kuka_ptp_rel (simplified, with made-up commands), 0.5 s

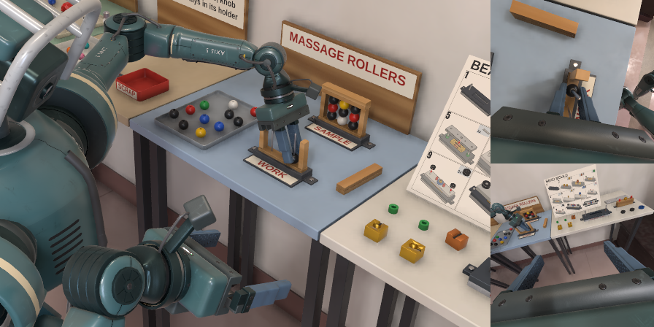R joints 50 58 -6 141 -91 76 23, 374 -157 273, 62 66 -42, 73 -68 0, 110. L joints -51 95 48 94 -73 68 -35, 454 458 42, 29 -26 -92, -66 -76 0, 22. Torso joints 277. Base. Camera 385 -776 820, -2 84 -55, 100 5 4

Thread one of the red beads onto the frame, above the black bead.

L: PTP_REL {A1 0.52, A2 0.19, A3 0.17, A4 -0.05, A5 -0.10, A6 0.92, A7 0.43}
L: GRIP(32.7)
